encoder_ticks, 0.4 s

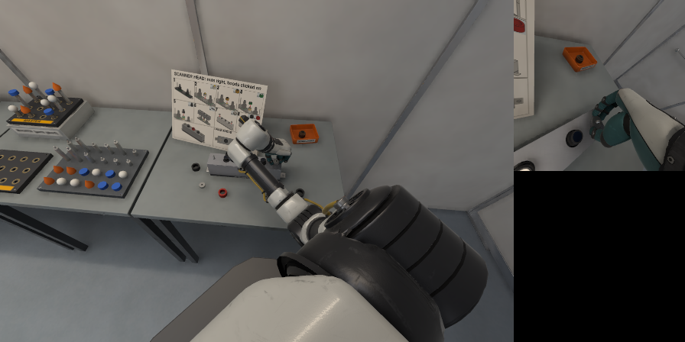R joints 12 18 90 -20 -108 93, 392 -452 915, 0 -1 -100, -23 -97 1, 20, tips 15 29 125, 25 63 126, 6 64 126, -10 43 56, -22 41 51. Torso joints 444. Base. Head -41 53. Camera 49 -54 1539, 45 -40 -80, -66 -75 0
2189,2255,3075,1815,821,3109,20,15,29,125,25,63,126,6,64,126,-10,43,56,-22,41,51,444,0,0,2048,1579,2648

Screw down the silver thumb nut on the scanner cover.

1997,2395,3266,2018,1096,2772,30,15,24,124,23,69,125,6,69,125,-10,42,61,-21,39,56,444,0,0,2048,1579,2648
